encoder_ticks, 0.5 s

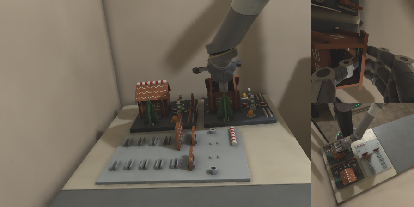R joints -36 68 -56 117 -22 24 105, 482 -326 139, -10 -83 -54, -1 -54 84, 12, tips 0 -19 176, 30 17 178, 0 16 179, -30 15 178. Torso joints 884. Base. Camera 650 856 446, 9 -95 -30, -99 -5 -13
1641,2827,1406,3381,1801,2317,3237,12,0,-19,176,30,17,178,0,16,179,-30,15,178,884,0,0,2048

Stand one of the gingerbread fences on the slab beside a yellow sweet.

1619,2787,1404,3394,1772,2344,3232,13,0,-19,176,30,16,178,0,17,178,-30,18,178,883,0,0,2048
